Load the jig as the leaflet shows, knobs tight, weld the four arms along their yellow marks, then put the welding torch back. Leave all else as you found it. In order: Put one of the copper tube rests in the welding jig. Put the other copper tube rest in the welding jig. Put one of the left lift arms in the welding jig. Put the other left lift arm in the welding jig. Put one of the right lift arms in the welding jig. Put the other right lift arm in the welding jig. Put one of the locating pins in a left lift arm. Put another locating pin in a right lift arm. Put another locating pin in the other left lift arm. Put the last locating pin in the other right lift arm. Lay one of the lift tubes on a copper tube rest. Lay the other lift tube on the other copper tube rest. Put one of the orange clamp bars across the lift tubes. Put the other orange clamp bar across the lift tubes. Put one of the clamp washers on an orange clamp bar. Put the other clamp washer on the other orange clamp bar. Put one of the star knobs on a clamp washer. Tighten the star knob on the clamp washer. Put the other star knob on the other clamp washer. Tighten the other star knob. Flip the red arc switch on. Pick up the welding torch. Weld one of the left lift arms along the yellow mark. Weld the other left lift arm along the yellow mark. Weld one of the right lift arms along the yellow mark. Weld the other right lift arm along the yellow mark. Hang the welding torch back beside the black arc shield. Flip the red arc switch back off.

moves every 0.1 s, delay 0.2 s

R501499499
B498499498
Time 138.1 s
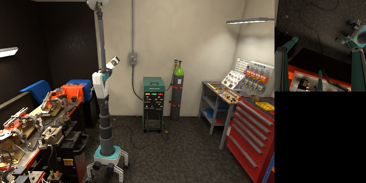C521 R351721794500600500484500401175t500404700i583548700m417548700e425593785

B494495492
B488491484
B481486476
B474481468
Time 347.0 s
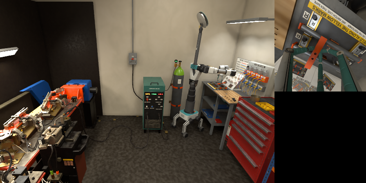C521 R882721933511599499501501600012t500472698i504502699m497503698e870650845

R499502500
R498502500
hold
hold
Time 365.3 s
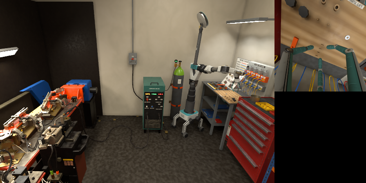C521 R887715810520598498512499599055t500466700i529517700m470517699e795618773

R504506430499502500500e487502497
R516513446499502499500
R532519463499502499500
R550519481
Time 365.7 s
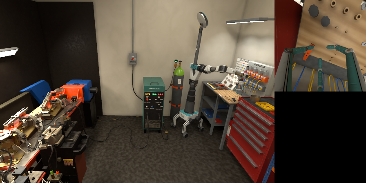C521 R889717788520598498514500599055t500466700i529517700m470517699e790618773

R559516492
R547509498
R527504501
hold
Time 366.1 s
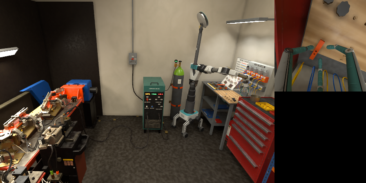C521 R905723782519598497515500599055t500466700i529517700m470517699e804626774

hold
hold
R498499501500500500500
hold
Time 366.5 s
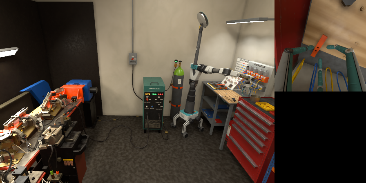C521 R908723782520598497515500599055t500466700i529517700m470517699e807627775

hold
R507515501
R515531501
R516540501
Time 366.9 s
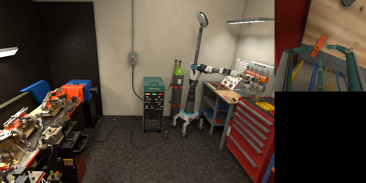C521 R908723782520598497515500599055t500466700i529517700m470517699e807628775

R511536500
R504523500
hold
hold
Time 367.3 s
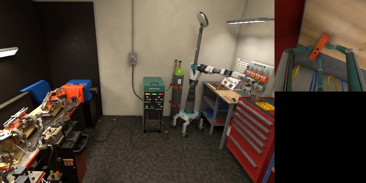C521 R912735782519598497515500599055t500466700i529517699m470517699e813633776

hold
hold
Ri502502501
Rt500505500i497498501m504498500
hold
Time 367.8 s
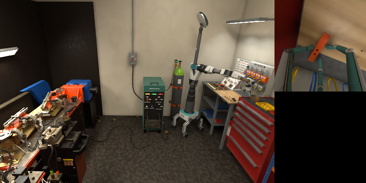C521 R912736782519598497515500599055t500466700i528516699m470517699e814633777

Rt500505500m504498500
Rt500506500i497498501m504498500
Rt500501500i497498501m504498500
Ri497498501m504498500
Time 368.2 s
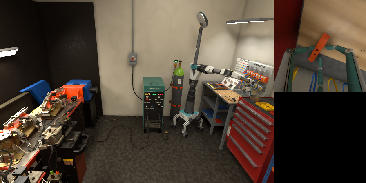C521 R912736782519598497515500599045t500471700i526515699m475514699e814633777

Ri497498501m504497500
Ri497498501m504497500
Ri497498501m504498500
Ri497498500m504498500
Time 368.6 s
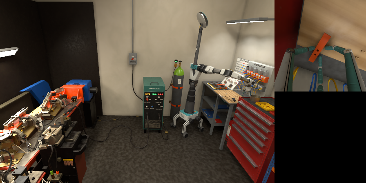C521 R912736782519598497515500599039t500471700i522513699m480512699e814633777

Ri496498500m504498500
Ri497498500m504498500
Ri497498501m504498500
Ri498498501m504498500
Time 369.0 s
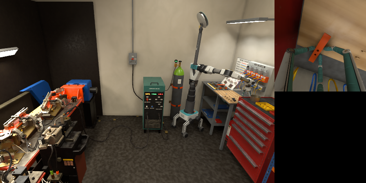C521 R912736782519598497515500599031t500471700i518511699m485508699e814633777

Ri498498501m504497500
Ri497498501m504497500
Ri497498501m499500500
Ri497498501
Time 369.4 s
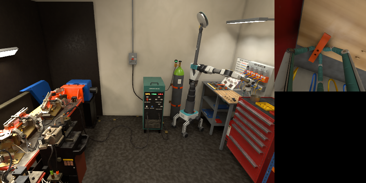C521 R913736783520598497515500599026t500471700i514509699m489507700e814633777

Ri496497501
Ri496497500
Rt500502499i499499499m501499499
Rt500511497i489493495m513492495
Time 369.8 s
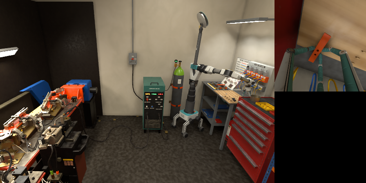C521 R912736783520598497515500599024t500471700i510507700m488507700e814633777

Rt500520494i479487489m523486489
Rt500525492i473482485m527482486
Rt500518495i486487493m513488494
Ri488487493m511488494
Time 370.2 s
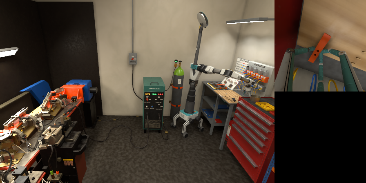C521 R913737782520598497515500599014t500474698i504506697m496506697e814633777

hold
Ri488486493m511487493
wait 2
Ri488485493m510486494
hold
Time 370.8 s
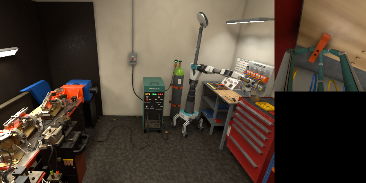C521 R913737782520598497515500599014t500474698i504505697m495505697e814633777

R499497501
Ri489485493m510486494
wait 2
R491479501t500520495i490485494m509486495
R482462502e482488494
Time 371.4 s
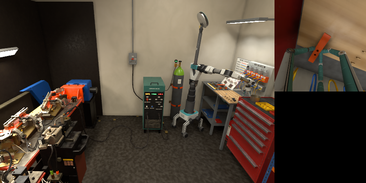C521 R913737782520598497515500599014t500474699i504505697m495505697e814633777

R463456501e464475490
R447461502t500522493i489484493m510485493e453471489
R438469504t500524492i487482491m513483492
R440473510t500527491i484480489m515482490
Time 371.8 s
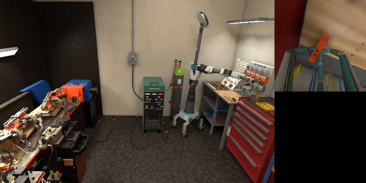C521 R907727782520598497515500599014t500473699i504504697m495504698e804626774

R456475527t500525492i476485487m524485487
R474477545501499501500
R489484561501498501500i477484487
R496490569500498501500e518506502
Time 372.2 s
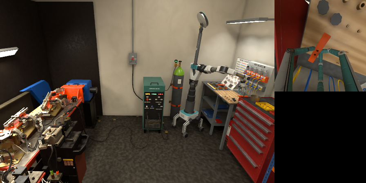C521 R889719787520598497515500599013t500474698i504505697m496505697e791617773

R498496573500498501500m523483487
R498497575500498500500
R498498575500498500500
R497498575500498500500
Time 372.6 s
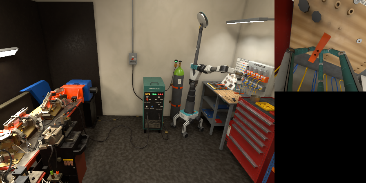C521 R888716808520598497513500599013t500474698i504505697m496505697e797619774

R497498575500498500500
R497497575501498500500
R497497575501498500500
R497497575
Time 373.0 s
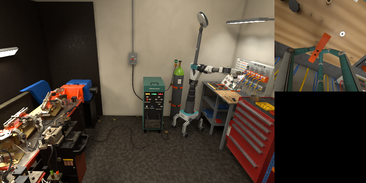C521 R888717832520598498511500599013t500474698i504505697m496505697e810627776

R497498575500498500500
R498498575
R497498575500498500500e556549541
R497497575i477482487m522482487
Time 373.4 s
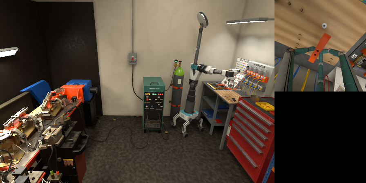C521 R887717855519598499509500600013t500474698i504505697m496505697e828642784

R497497575500498499500
R497497575500498499500
R497498575500498499500
R497497575500498499500
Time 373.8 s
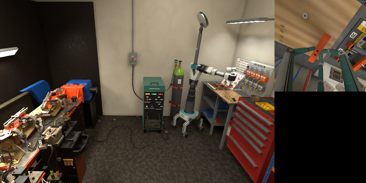C521 R887717879519598499507500600013t500474698i504505697m496505697e846657800

R497497575
R496497575500498500500
R496498575500498500500
R496498575i477484487m523484487
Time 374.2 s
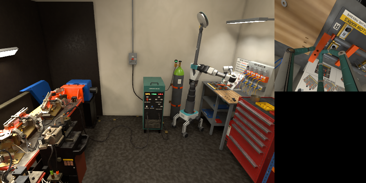C521 R887716903520598499505500600013t500474698i503505697m496505697e859666822

R497498575500498499500
R497497575
R497497574500498499500e513500569
R496498574e509498568
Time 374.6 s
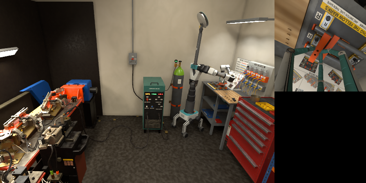C521 R886717927519598499503500600013t500474698i504505697m496505697e866670846

R497500573
R497502569
R497502549
R497500527
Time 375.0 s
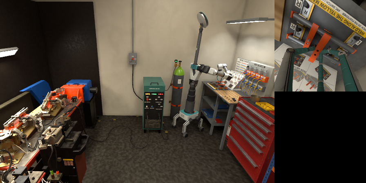C521 R886717950520598499502500600013t500474698i504505697m496505697e869669868

R498498509
hold
hold
hold
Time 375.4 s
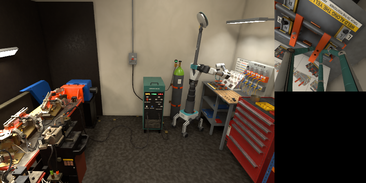C521 R886718960520598499502500600013t500474698i503505697m496505697e868669874

hold
hold
R498499500
hold
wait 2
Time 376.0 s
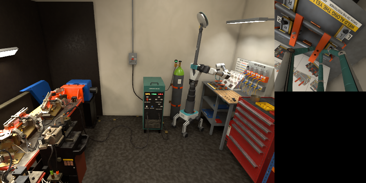C521 R886718960520598500502500600013t500474698i503505697m496505697e868669874

hold
R498501500
R498504499
R498508499
R498508499
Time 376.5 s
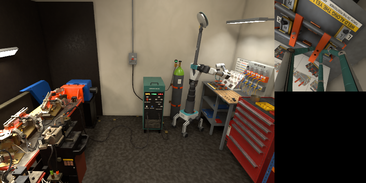C521 R886718960520598500502500600013t500474698i503505697m496505697e868669874

R498506500
hold
hold
hold
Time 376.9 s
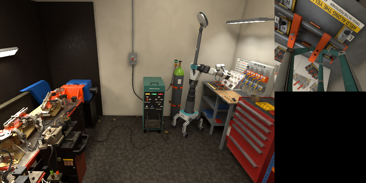C521 R886721959520598500502500600013t500474698i504505697m496505697e868671873

hold
R499506500
R499512500
R499512500
hold
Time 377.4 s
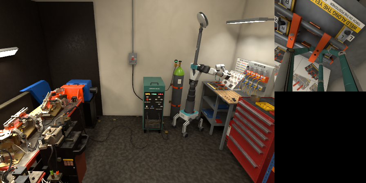C521 R886723959520598500502500600013t500474698i503505697m496505697e867672873

hold
R498499501
hold
hold
hold
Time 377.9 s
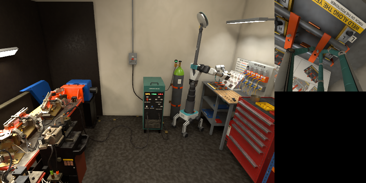C521 R886725959520598500502500600013t500474698i503505697m496505697e867673873

R498501500
R498504500
R498505500
hold
hold
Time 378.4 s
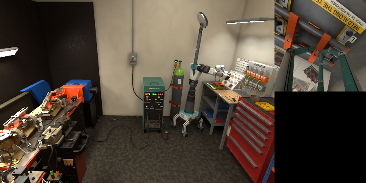C521 R886727959520598500502500600013t500474698i503505697m496505697e867674872

R499501500t500518495i483487491m518487491
Rt500506498i494495497m506495497
Rt500499500i501500500m499500500
Rt500499500i501500500m499500500
Rt500499500i501501500m499501500
Rt500498500i502501500m498501500
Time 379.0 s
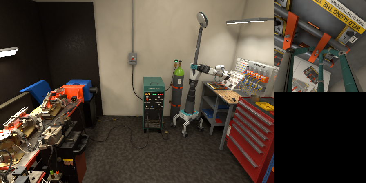C521 R886727960520598500502500600016t500473698i504506698m495506698e867674872

Rt500494500i507503500m493503500
Rt500488501i521509501m479509501
Rt500491501i520509501m480509501
Rt500497501i513505501m488505501
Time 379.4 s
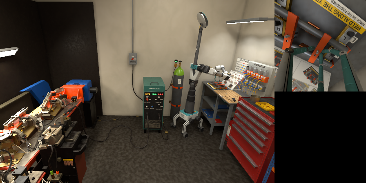C521 R886727959520598500502500600028t500467698i511509698m489509698e867674872

Rt500502500
Rt500503500
Rt500504500m499500500
Rt500504500
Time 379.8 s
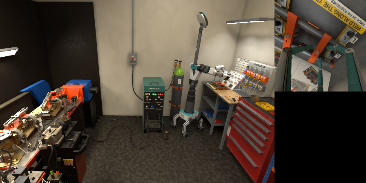C521 R886727959520598500502500600055t500463699i528516699m472516699e867674872

Rt500503500
hold
hold
R498478495
R496461487500501500500
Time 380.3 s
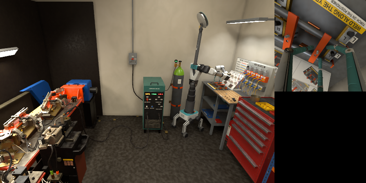C521 R886727959520598500502500600053t500467699i528516699m471516699e867674872

R494459468500502501500
R491473449500503503500
R489488434500503504500
R488496428500503504500
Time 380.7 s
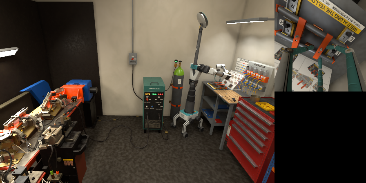C521 R884717952519598500503500600053t500467699i528516699m471516699e868670866

R488498426500503504500
R488499427500503504500
R488498427500503505500
R488498427500503505500
